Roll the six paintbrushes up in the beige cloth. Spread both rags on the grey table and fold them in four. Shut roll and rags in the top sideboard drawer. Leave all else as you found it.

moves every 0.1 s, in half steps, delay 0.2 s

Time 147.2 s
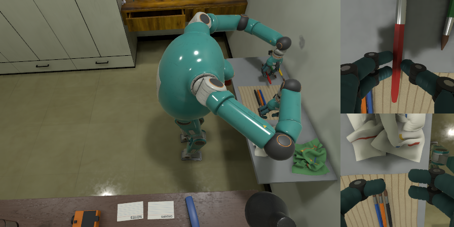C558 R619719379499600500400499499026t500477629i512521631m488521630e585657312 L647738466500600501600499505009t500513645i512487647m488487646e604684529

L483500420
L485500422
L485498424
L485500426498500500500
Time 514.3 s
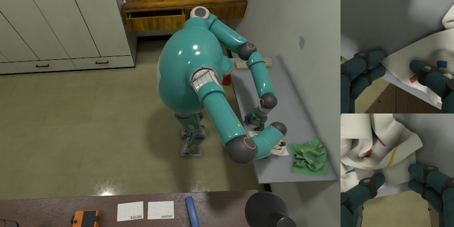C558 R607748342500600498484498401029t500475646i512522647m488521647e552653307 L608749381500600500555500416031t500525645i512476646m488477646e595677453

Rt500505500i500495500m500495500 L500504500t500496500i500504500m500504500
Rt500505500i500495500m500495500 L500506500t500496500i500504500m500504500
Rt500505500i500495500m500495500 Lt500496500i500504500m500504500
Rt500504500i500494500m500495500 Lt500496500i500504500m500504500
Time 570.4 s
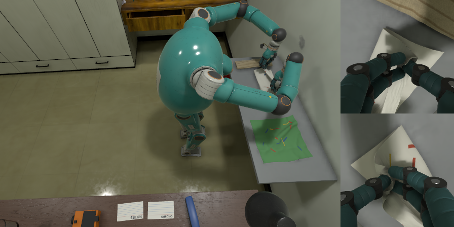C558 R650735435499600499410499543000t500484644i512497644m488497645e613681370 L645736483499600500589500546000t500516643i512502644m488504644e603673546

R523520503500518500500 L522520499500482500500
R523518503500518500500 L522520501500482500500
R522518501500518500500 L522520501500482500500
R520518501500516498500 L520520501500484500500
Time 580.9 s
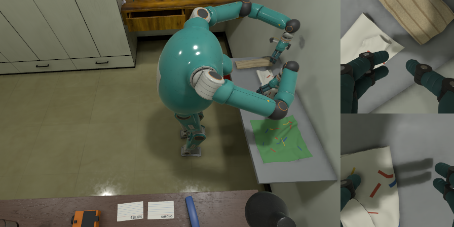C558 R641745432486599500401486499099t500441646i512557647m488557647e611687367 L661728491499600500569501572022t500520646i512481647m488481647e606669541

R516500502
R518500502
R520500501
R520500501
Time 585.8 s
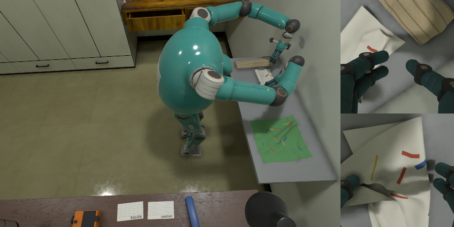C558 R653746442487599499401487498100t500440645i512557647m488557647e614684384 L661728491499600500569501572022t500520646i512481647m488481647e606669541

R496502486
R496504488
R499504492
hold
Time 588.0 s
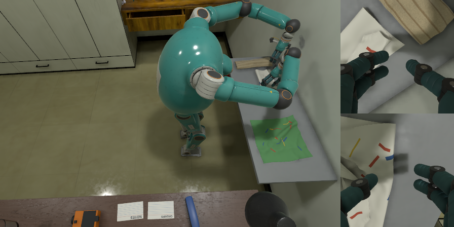C558 R640732440486599496405485473046t500466645i512530646m488530646e615679376 L661728491499600500569501572022t500520646i512481647m488481647e606669541

R501496494502502498500i500502500 L493504495500510500500t500496500i500504500m500505500
R504494485501502494500 L485508490500520498500t500497499i500502499m500503499
R506492481501504494500 L480512489500524498500t500490497i500507498m500508498
R503492479501504494500 L480512489500526500500t500498499i500501499m500502499
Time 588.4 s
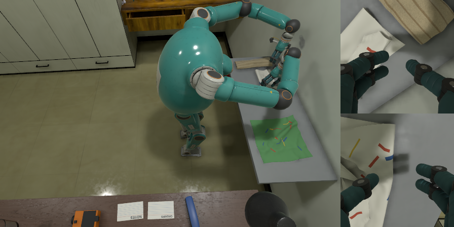C558 R640732440486599497405486474049t500466646i512533647m488533647e614678375 L661728490499600500571501570021t500520646i512482647m488481647e606669541

R505492479501504494500 L478512489500528500500t500492497i500506498m500507498
R505490477501504492500 L478512489500528500500t500502502i500500501m500499501
R505490477503506492500 L478512487500528500500t500498500i500502500m500502500
R505490477503506492500 L478512485500530498500t500504502i500498501m500497501
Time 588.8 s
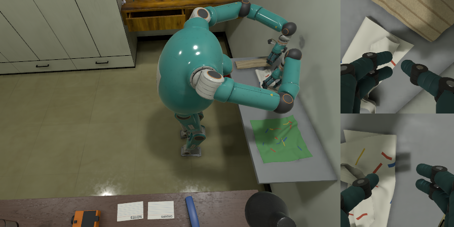C558 R642730436491600498403491476049t500466646i512533647m488533647e614678370 L656731488500600500584500554010t500513644i512486645m488487645e605670543

R509490475501506494500 L478514487500530498500i500499501m500498501
R508490473501506494500 L478514489500526500500
R510490472501506496500 L480514489500524500500
R514488470500506498500 L484514488500522500500
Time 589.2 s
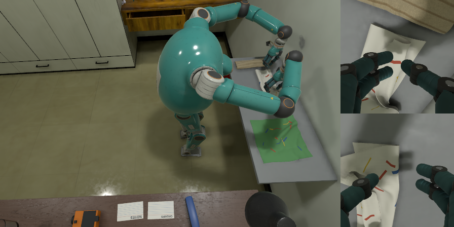C558 R643727430498600500402498480049t500466646i512533647m488533647e612676363 L652734485501600500594499534011t500514645i512486646m488487646e605672544

R516490468500508500500 L487516490500518500500
R516490468500510500500 L489516491500516500500
R516490470500508500500 L489514493500516500500
R516490470498508500500 L489512493500514500500
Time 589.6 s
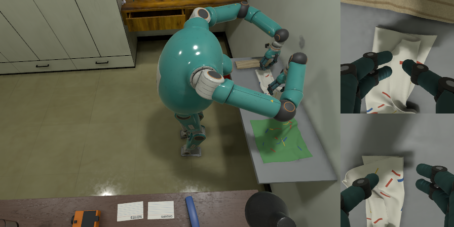C558 R646725424500600500401500485049t500466646i512533647m488533647e611675358 L648737482500600500598500519013t500515645i512486646m488486647e604673544

R514490472500508500500 L491514493500512500500
R515492474500508500500 L491518493500512500500
R513494476500508500500 L493518495500510500500
R511496480500506500500 L496520497500508500500
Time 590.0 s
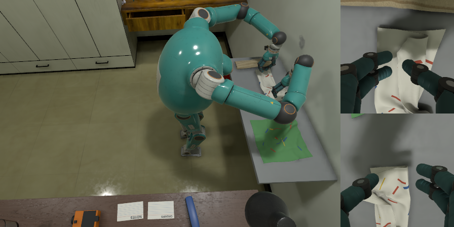C558 R649723417500600500400500492049t500466646i512533647m488533647e609673354 L646740481500600500600500508013t500515645i512486646m488486647e604675544

R510498483500506500500 L498522498
R506500487 L498524498
R503500492500502500500 L500514500
R502500498 L500504500
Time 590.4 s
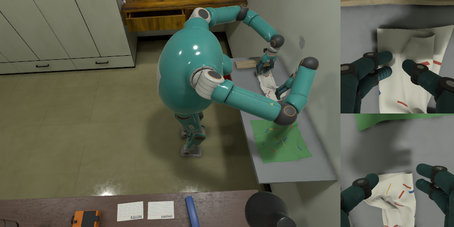C558 R652722412500600500400500497049t500466646i512533647m488533647e609672352 L644744480500600500600500502013t500515645i512486646m488486647e604677543

hold
hold
hold
L500502500
L500504500
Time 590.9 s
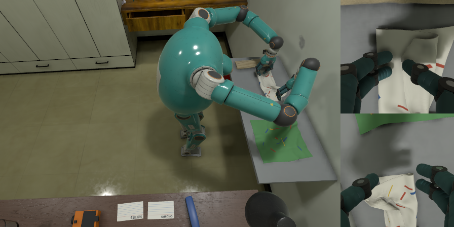C558 R652722411500600500400500498049t500466646i512533647m488533647e608672351 L644746480500600500600500502013t500515645i512486646m488486647e604678543

L500506500
hold
L500504500
L500504500
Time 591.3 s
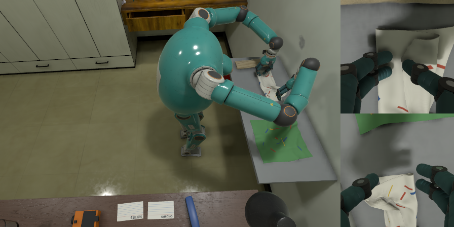C558 R652722411500600500400500498049t500466646i512533647m488533647e608672351 L644747480500600500600500502013t500515645i512486646m488486647e604679543

L500504500
L500504500
L500504500
L500504500
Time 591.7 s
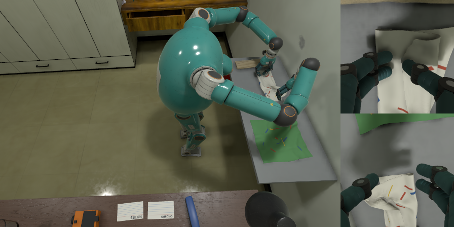C558 R652722411500600500400500498049t500466646i512533647m488533647e608672351 L644748480500600500600500502013t500515645i512486646m488486647e604679543

hold
hold
hold
L502502502t500509500i500491500m500491500
L504504501t500517500i500483500m500483500
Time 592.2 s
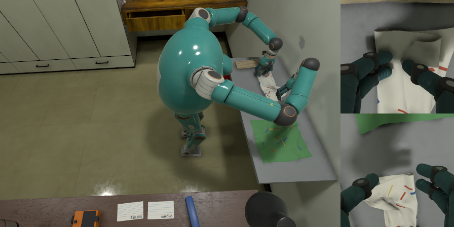C558 R652722411500600500400500498049t500466646i512533647m488533647e608672351 L644748480500600500600500502013t500515645i512486646m488486647e604679543

L506504499t500524500i500476500m500476500
L506504499t500528500i500467499m500473500
L506504499t500532499i500468499m500474500
L508504501t500528497i500482499
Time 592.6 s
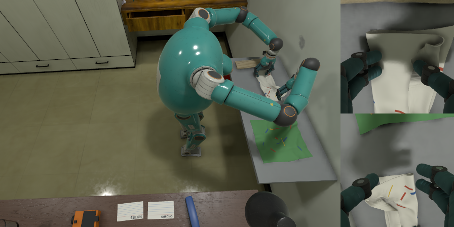C558 R652722411500600500400500498049t500466646i512533647m488533647e608672351 L645749480500600500600500502049t500534645i512467647m488467647e604680542

L508502501t500521497i500494500
L506502499i500501500
L506502499t500501500
L506502499t500491502
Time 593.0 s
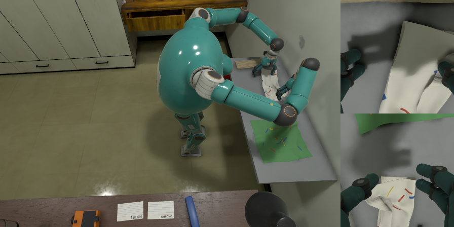C558 R652722411500600500400500498049t500466646i512533647m488533647e608672351 L647749480500600500600500502103t500566643i512444646m488447647e604680541

L506502501t500488502
L508502501t500489502
L508504501t500491502m500501500
L506504499t500493501
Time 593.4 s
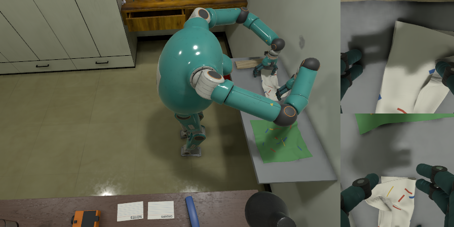C558 R652722411500600500400500498049t500466646i512533647m488533647e608672351 L648749480500600500600500502097t500559645i512445646m488445647e605680541

L504504499t500494501
L504504499m500501500
L504504499
L504504501t500498500
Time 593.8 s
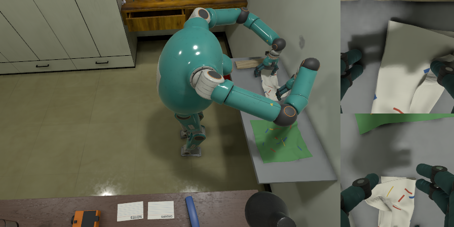C558 R652722411500600500400500498049t500466646i512533647m488533647e608672351 L650749480501600500600499502091t500553646i512445646m488445647e605680540

L506506501t500500501
L506504499t500502500
L506504499t500503500
L506504501t500504500
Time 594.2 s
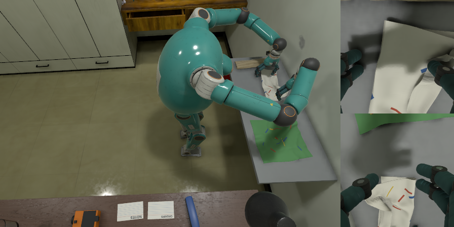C558 R652722411500600500400500498049t500466646i512533647m488533647e608672351 L651749480501600500600499502088t500550646i512445646m488446647e605680539

L506504501t500504500
L506504501t500504500
L506504501
L506504501t500503499
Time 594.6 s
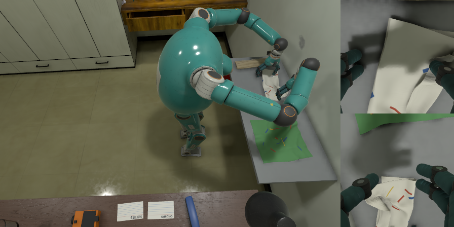C558 R652722411500600500400500498049t500466646i512533647m488533647e608672351 L652749480501600500600499502091t500553646i512445646m488446647e606680539

L506504501
L506504501
L506504499
hold
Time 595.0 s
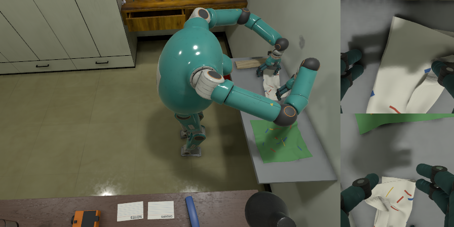C558 R652722411500600500400500498049t500466646i512533647m488533647e608672351 L654749480501600500600499502093t500556645i512445646m488446647e606680538

R500500500
Li500501501
Lt500500501
L494504501
L486504500499500504500
L478504501499500506500
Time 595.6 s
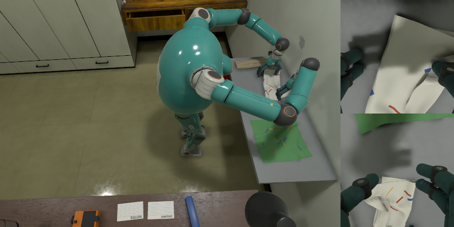C558 R652722411500600500400500498049t500466646i512533647m488533647e608672351 L654749480501600500600499502093t500556645i512446647m488446647e606680537

L474504501501500506500t500498500
L472506500501500506500t500497500
L470506500t500496501
L468504500t500495501
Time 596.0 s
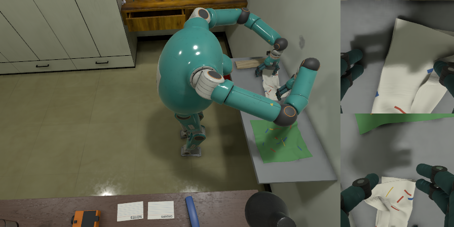C558 R652722411500600500400500498049t500466646i512533647m488533647e608672351 L650749480498600500600502502095t500559645i512446647m488446647e606680539

L467504498t500494501
L467504498
L467504498t500494500
L467504498
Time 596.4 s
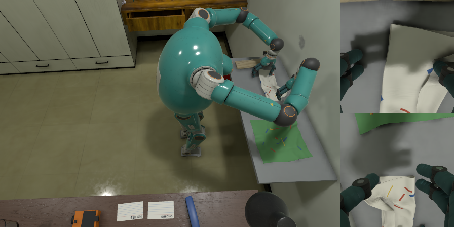C558 R652722411500600500400500498049t500466646i512533647m488533647e608672351 L644749480498600500600502502094t500557646i512446647m488446647e604680541

L468504500t500495500
L470504500
L472504500
L473504498t500498501
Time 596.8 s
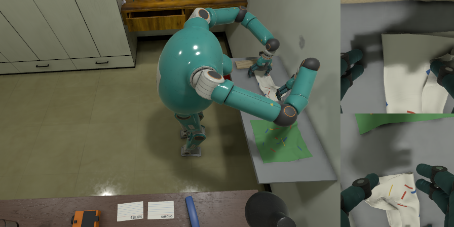C558 R652722411500600500400500498049t500466646i512533647m488533647e608672351 L638749479498600500600502502090t500554645i512446647m488446647e603680544

L474504499t500499501
L480504501
hold
Lt500498500
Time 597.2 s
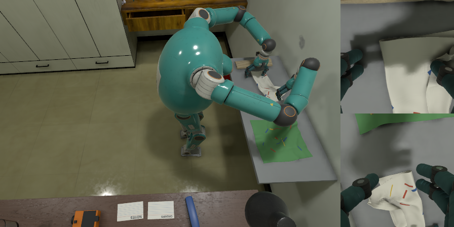C558 R652722411500600500400500498049t500466646i512533647m488533647e608672351 L633749479498600500600502502091t500554646i512446647m488446647e602680546

hold
L496504501t500498500
L500494500t500491500i500507500m500508500
L498482500501500504500t500498500i500501500m500501500
L501472504501500504500t500491500i500506500m500506500
L503466506t500497500m500505500
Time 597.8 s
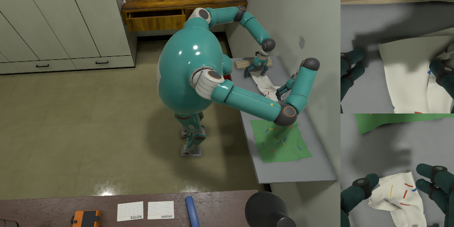C558 R652722411500600500400500498049t500466646i512533647m488533647e608672351 L632748479497600500600503502084t500550646i512449647m488449647e602680546

L507464509t500499500m500505500
L512466515t500501500i500504500m500505500
L517466518500500498500t500499500i500504500
L517464518t500498500
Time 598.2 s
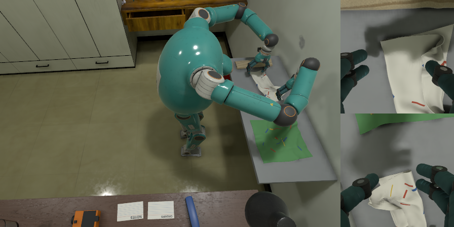C558 R652722411500600500400500498049t500466646i512533647m488533647e608672351 L633740480496600500600504502077t500548646i512453647m488454647e602677547

L515466518502500498500t500497500
L515468520502500498500t500494500i500505500m500505500
L514470516500500498500t500486499i500511499m500512499
L514472516500500498500t500497500i500502500m500502500
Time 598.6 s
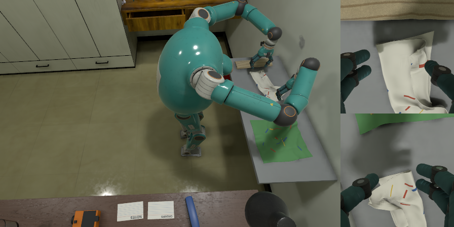C558 R652722411500600500400500498049t500466646i512533647m488533647e608672351 L637733485497600500600503502072t500545646i512456647m488457647e601672549

L512480513t500504500i500497500m500496500
L505490505t500507500i500494500
hold
hold
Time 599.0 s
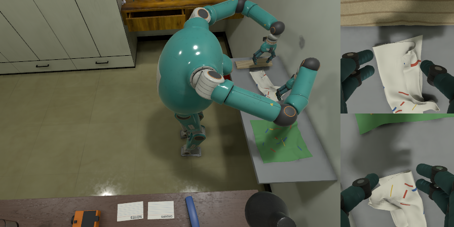C558 R652722411500600500400500498049t500466646i512533647m488533647e608672351 L640728488498600500600502502065t500542646i512460647m488460647e600669551

hold
R510504513500500498500t500505500i500495500m500495500 L504506497t500495500i500505500m500505500
R518508528 L506510497
R523512535500500498500t500505500i500495500m500495500 L506514497t500495500i500505500m500505500
R525512535499502496500t500504499 L508514497500500498500t500495500i500505500m500505500
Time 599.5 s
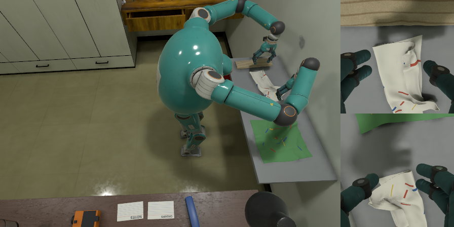C558 R653722412500600500400500498048t500467646i512532647m488532647e609672352 L640728487498600500600502502068t500543645i512458647m488458647e601669551

R527512537499502496500t500510497i500493498m500493498 L507514495t500498500i500502500m500502500
R528512541499500496500t500501500i500498500m500499500 L507514495t500491499i500507499m500507499
R528514543499500496500 L510514497t500497500i500503500m500502500
R530514542499500496500i500502501m500502501 L510514497t500489498i500509499m500509499
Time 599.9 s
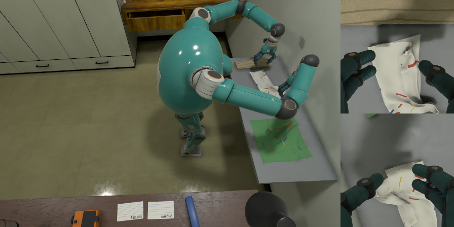C558 R658725420502600500400502499035t500474645i512527646m488526646e612673361 L641731486499600500600501502056t500537645i512464647m488464647e601670550

R530514542501500494500 L509516495500500498500t500502500i500499500m500499500
R528516543t500499500 L509518495
R525518539499500496500 L507518495m500496501
R525522537 L508520497
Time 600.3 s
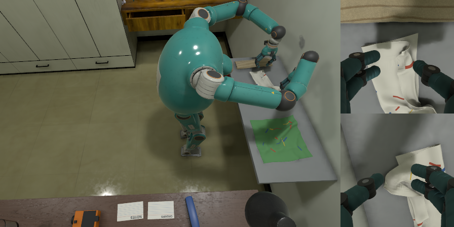C558 R665728430505600500400505499036t500473646i512526647m488526647e615674372 L643734486500600500600500502043t500530644i512470646m488470646e602672548

R523526533500500498500 L508522497
R520528530 L509522495
R518528526 L509522495
R513526522 L508520497
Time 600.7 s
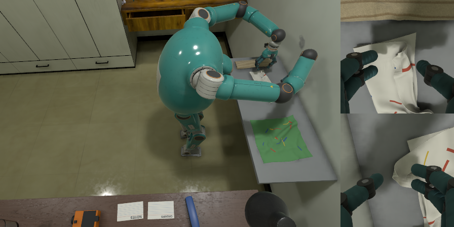C558 R670733438506600500400506499036t500473645i512526647m488527647e616675383 L645738485500600500600500502052t500535645i512466646m488466647e603674546

R508516513 L504512497
hold
hold
hold
